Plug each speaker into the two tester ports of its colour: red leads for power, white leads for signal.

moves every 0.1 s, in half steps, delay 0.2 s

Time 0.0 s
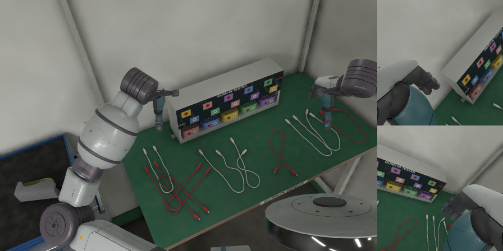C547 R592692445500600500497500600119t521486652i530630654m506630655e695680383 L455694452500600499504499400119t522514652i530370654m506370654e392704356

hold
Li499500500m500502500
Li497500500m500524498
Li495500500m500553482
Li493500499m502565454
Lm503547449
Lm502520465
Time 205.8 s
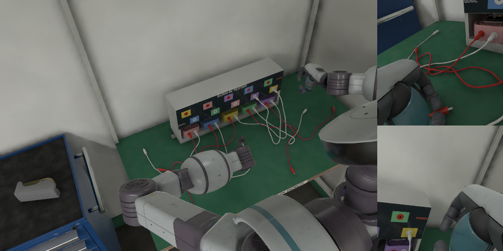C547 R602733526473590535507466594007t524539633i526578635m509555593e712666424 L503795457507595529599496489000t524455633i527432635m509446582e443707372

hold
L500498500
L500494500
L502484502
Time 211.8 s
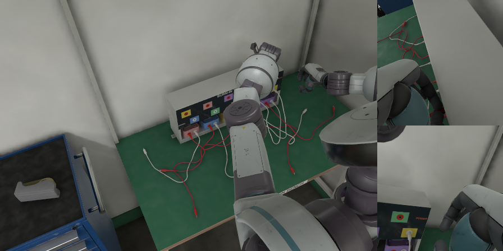C547 R602733526473590535507466594007t524539633i526578635m509555593e712666424 L550750534525590536579460547000t523454633i528432636m509444579e525678420

L500502502
hold
hold
hold
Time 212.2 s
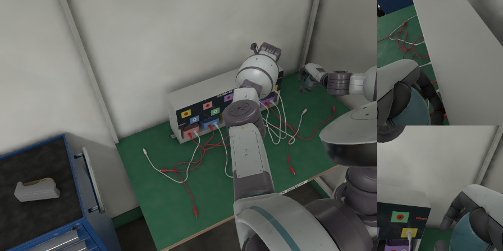C547 R602733526473590535507466594007t524539633i526578635m509555593e712666424 L550750534525590537579460546000t523454633i528432636m509444579e525678420

L500500500
hold
L500500502
hold
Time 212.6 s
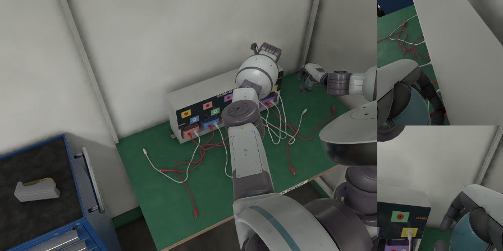C547 R602734526473590535507466594007t524539633i526578635m509555593e712666424 L550750534525590536579460546000t524454633i528432636m509444579e524678420

L500500500
hold
hold
hold
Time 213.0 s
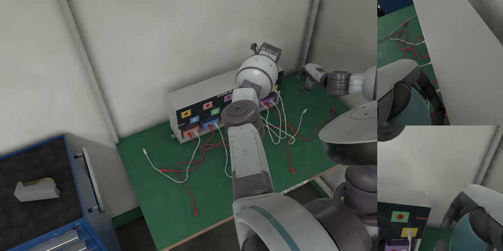C547 R602733526473590535507466594007t524539633i526578635m509555593e712667424 L550750534525590536579460546000t524454633i528432636m509444579e524678420

R503502494498500502500 L497500506t503487494i502513492
R507504491494498501500 L495500509t501495498i501505497
R512506486486496500500 L495500507t501500500i501500500
R514508486478492501500 L495500503t501501500
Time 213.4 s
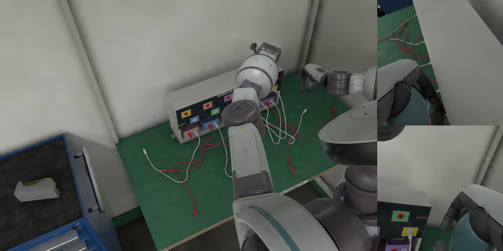C547 R602734525472590534507467594007t524539633i526578635m509555593e712666424 L550750534525590536579460546000t523454633i527432636m509444579e524678420

R516516484467488501500 L498502502t501502500i500500499
R517520482462486501500 L498502500i500499500
R517518478460486498500 L500496498t501503500i499497500
R517518478460486498500 L499490494t501507501i499492500m500501503
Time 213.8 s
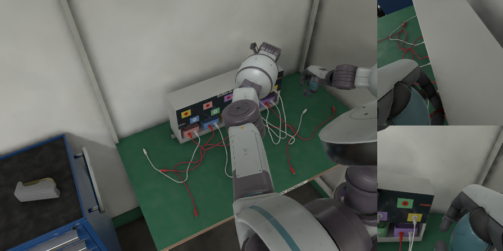C547 R605737521470594515500485599007t524539633i526578635m509555593e714664422 L550750534525590536579460546000t523456633i528431636m509444579e524678420

R517516480466488499500 L499482490t501507500m500502508e469492502
R513512482474492498500 L501476482t500503500m500502509e455486502
R510506483482494497500 L502466470500502500500t500499500m500501509e439488500
R508502487490496499500 L502462456498502502500m500499506e430492494
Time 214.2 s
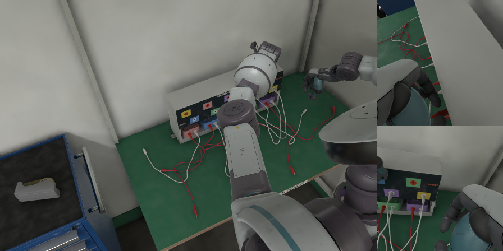C547 R609741515471595488491510599007t524539633i526578635m509555593e714662422 L550748533524590537579460546008t524463633i527423636m509446584e520678420

R505502493 L505462438497502504500e420484493
L509470421497504506500m500499502e419484491
L511478405495506509500e423492485
L511492394494506513500e435504485
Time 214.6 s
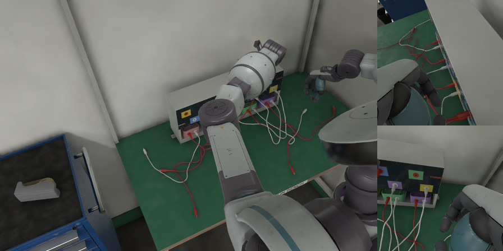C547 R610741513472594481489517598007t524539633i526578635m509555593e714662422 L550740522522590537580462546007t524461634i527422636m509445592e506675419

L511506394494508515500e448516485
L506518402494510517500e464542481
L493530422493510521500e480546483
L477542446493510523500
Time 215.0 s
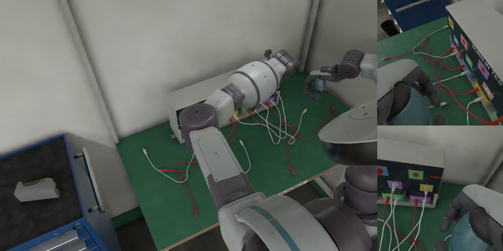C547 R610741513472594481489517598007t524539633i526578635m509555593e714662422 L552739501515593534586471542007t524461634i527422636m509445592e491675416

L465552475493510523500
L458564494495510522500
L459576502497508518500
L467582503498506514500
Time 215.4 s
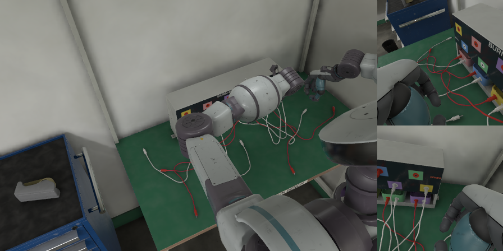C547 R610741513472594481489516598007t524539633i526578635m509555593e714662422 L546748491502596530592487536007t524461634i527422636m509445592e487682413

L478588497499504508500e506562483
L489588490e508576475
L494590485502502502500e508576473
L496582487e512564475
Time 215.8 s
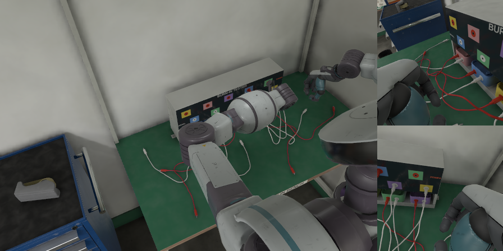C547 R610741513472594481489517598007t524539633i526578635m509555593e714662422 L540763491495596528594495532007t524461634i527422636m509445592e488690411

L498574486e512560475
L498560488e512556475
L497542494e508538483
L499528496500500502500
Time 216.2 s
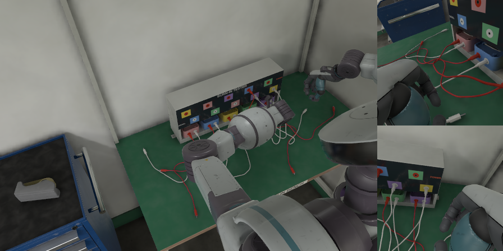C547 R610741513472594481489517598007t524539633i526578635m509555593e714662422 L539782488495596529595496532007t524461634i527422636m509445592e490705405

L500512498
L500504498
hold
hold
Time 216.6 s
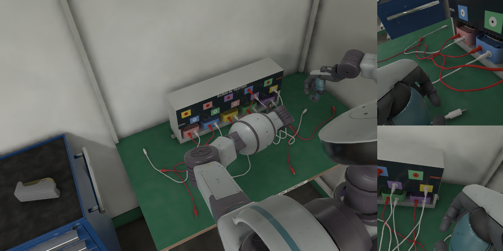C547 R610741513472594481489517598007t524539633i526578635m509555593e714662422 L539787487494596529595497532007t524461634i527422636m509445592e492710403

L497504508
L494510515
L493518523
L492524525
L496526518
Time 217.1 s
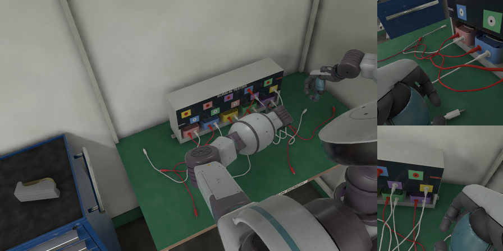C547 R610741513472594481489516598007t524539633i526578635m509555593e714662422 L538788489494596529595497532007t524461634i527422636m509445592e493710403

L497522508e509518493
L500516502e506522489
L500512500e504520488
Le501508492
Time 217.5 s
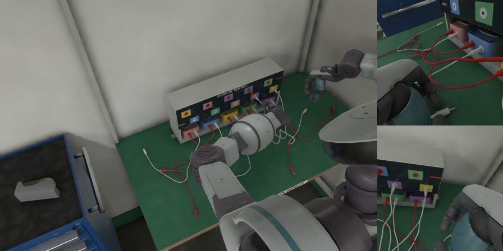C547 R610741513472594481490517598007t524539633i526578635m509555593e714662422 L537793492494596528595497532007t524461634i527422636m509445592e496712403

hold
hold
hold
L500502500
